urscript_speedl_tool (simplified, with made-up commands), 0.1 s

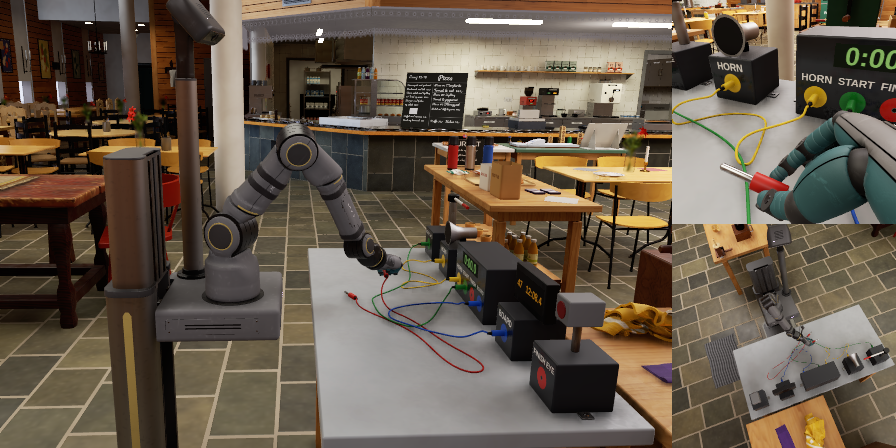R 150 510 1563, -9 70 71, 99 0 13, 3, tips 13 28 104, 13 49 105, 6 38 53. Base. Camera 588, 0 23 97, 100 -2 0

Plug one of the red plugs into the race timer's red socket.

speedl(in_tool([-0.012, 0.108, -0.055, -0.97, 0.13, 0.84]), a=5)
rq_move(255)
set_thumb([0.001, 0.010, -0.005])
set_index([0.004, -0.017, -0.014])
set_middle([0.000, 0.000, 0.000])
set_base([0.000, 0.000, 0.00])
